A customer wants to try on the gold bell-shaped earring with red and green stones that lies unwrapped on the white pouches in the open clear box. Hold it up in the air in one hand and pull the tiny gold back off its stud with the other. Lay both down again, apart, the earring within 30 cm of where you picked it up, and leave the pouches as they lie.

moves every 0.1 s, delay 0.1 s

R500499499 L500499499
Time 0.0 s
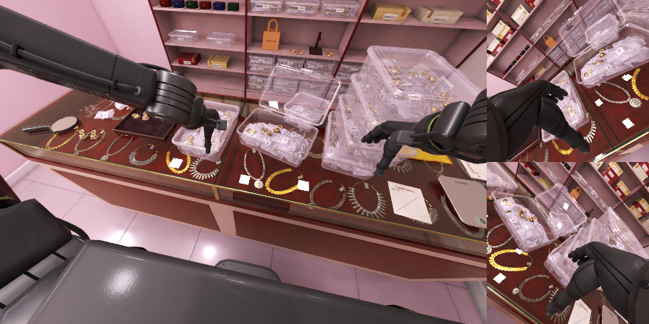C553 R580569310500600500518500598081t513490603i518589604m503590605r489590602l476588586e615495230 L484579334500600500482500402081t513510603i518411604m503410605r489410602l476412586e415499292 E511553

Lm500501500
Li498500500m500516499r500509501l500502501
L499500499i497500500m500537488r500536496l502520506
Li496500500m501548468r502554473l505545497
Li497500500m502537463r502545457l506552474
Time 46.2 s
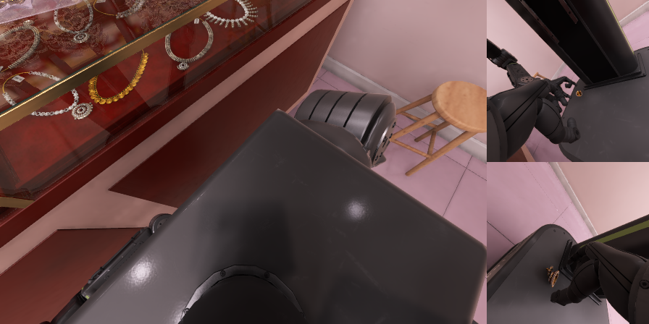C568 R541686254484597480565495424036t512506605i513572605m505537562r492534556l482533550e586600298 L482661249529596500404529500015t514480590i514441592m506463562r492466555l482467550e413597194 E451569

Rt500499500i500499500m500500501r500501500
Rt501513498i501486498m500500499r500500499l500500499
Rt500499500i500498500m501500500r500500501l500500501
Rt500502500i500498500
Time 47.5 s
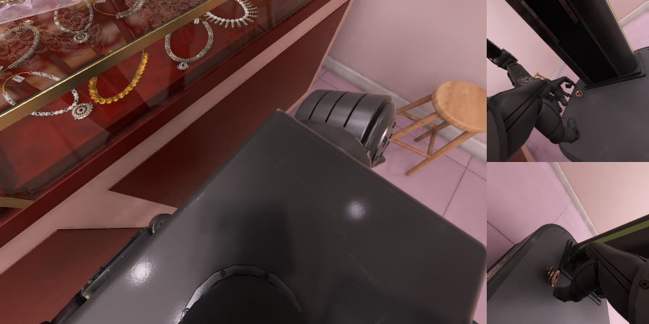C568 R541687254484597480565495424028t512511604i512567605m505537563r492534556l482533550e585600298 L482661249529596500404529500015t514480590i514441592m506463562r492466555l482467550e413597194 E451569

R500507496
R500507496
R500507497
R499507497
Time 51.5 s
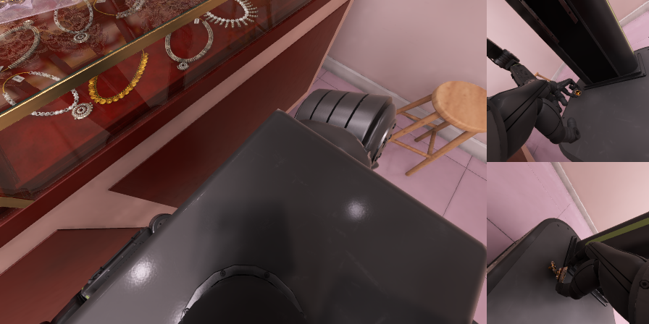C568 R540692252484597480565495424016t513519604i512559605m505538553r492534548l482534544e583603295 L482661249529596500404529500015t514480590i514441592m506463562r492466555l482467550e413597194 E451569

R497482510r499501499l500501499e504492516
R497483510e502492519
R498486508e501494517
R499490505
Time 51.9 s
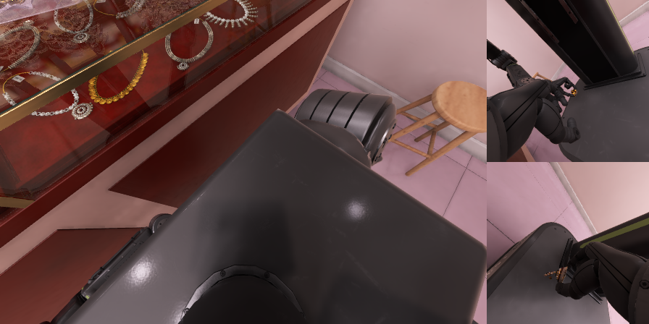C568 R540687255484597480565495424016t513519604i512559605m505538552r491535547l482535543e584601300 L482661249529596500404529500015t514480590i514441592m506463562r492466555l482467550e413597194 E451569

R499495503
hold
hold
hold
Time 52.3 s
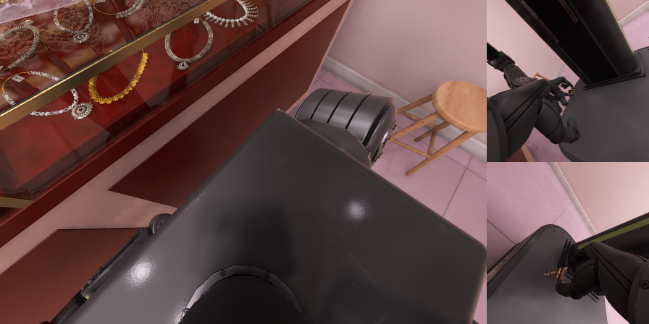C568 R539684256484597480565495424016t513519604i512559605m505538552r491535547l482535543e584600302 L482661249529596500404529500015t514480590i514441592m506463562r492466555l482467550e413597194 E451569

hold
R500498500 L500498500
R500495500e500495500 L500495500e499494501
R500491500e500490500 L500491500e499490501
R500487499e500486499 L500487500e500485501
R500483499e500482499 L501483500e500482500
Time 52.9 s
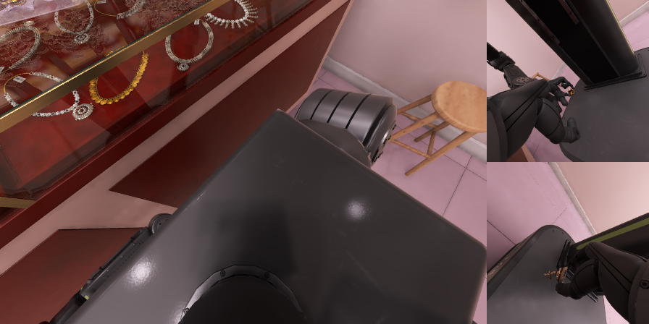C568 R540684256484597480565495424016t513519604i512559605m505538552r491535547l482535543e584599302 L482661249529596500404529500015t514480590i514441592m506463562r492466555l482467550e413597194 E451569

R500478499e500478500 L501478499e500478500
R500474500e501474500 L500474499e500475499
R500470500e501471501 L500470499e499472499
R500466500e502469502 L500466500e498470499
